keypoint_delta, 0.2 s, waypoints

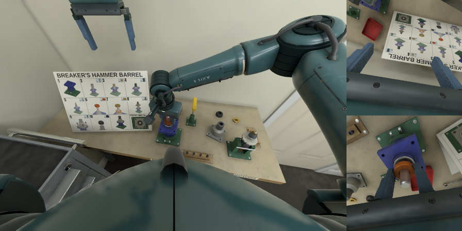R -21 404 315, 6 98 17, -94 0 34, 37. L -182 137 393, 0 100 0, -100 0 0, 110. Base. Head 0 50. Camera 544, 0 77 64, 100 0 0

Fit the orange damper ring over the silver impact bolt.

R500500500520500493480500507 L500500500 E500499
